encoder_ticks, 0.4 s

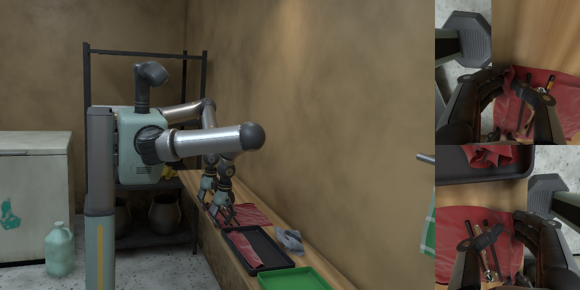R joints 108 35 -120 131 -66 -1 2, 377 -155 17, -1 0 -100, -100 -1 1, 18, tips 0 -16 142, 23 19 145, 0 20 145, -23 19 145. L joints 105 14 -114 123 -65 1 17, 371 33 16, 0 0 -100, 100 1 0, 8, tips 0 12 142, 23 -14 145, 0 -14 145, -23 -15 145. Torso joints 710. Base. Camera -113 -1521 691, 30 93 -23, 95 -30 6
3273,2445,684,3544,1300,2032,2068,18,0,-16,142,23,19,145,0,20,145,-23,19,145,3239,2204,755,3445,1304,2062,2240,8,0,12,142,23,-14,145,0,-14,145,-23,-15,145,710,0,0,2048

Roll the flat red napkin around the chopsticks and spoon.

3273,2444,684,3531,1300,2036,2057,11,0,-12,142,23,14,145,0,16,145,-23,15,145,3239,2205,754,3435,1304,2064,2229,3,0,10,141,23,-11,145,0,-11,145,-23,-12,145,710,0,0,2048
